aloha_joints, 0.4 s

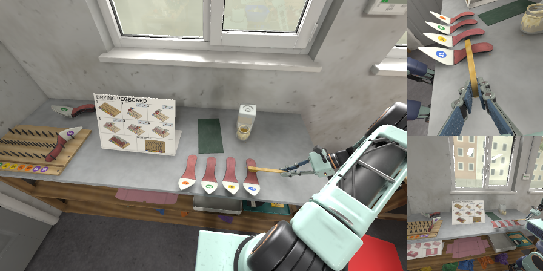R joints 45 67 -3 79 36 76 22, 426 -203 46, 3 75 -66, 100 -3 1, 13. Torso joints 403. Base. Head 6 49. Camera -2 143 757, 66 7 -75, 10 -99 0
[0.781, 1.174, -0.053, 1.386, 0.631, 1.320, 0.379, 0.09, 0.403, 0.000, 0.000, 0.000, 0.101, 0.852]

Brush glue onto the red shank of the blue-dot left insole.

[0.675, 1.322, -0.090, 1.055, 0.604, 1.510, 0.687, 0.06, 0.403, 0.000, 0.000, 0.000, 0.098, 0.850]
